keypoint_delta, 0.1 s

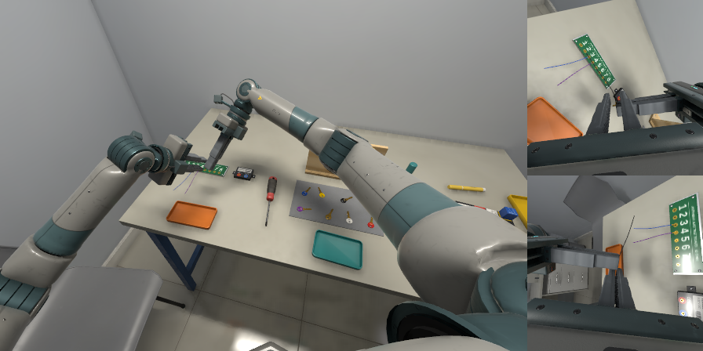R -173 506 532, -52 70 -50, 31 69 65, 3. L -202 502 536, 31 70 65, 52 -70 50, 20. Camera 1441, 0 72 69, 100 0 0

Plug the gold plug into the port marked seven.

R500500500501503503498497497 L499498498500500500500500500
